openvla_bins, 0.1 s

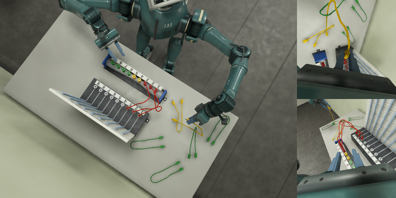R -145 -209 895, 48 71 52, -80 59 -7, 34. L 206 105 895, -50 43 75, -56 51 -66, 15. Base. Camera 1187, 0 -13 -99

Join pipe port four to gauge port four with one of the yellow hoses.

128 128 128 128 128 128 79 125 118 114 112 135 144 0 128 128 128
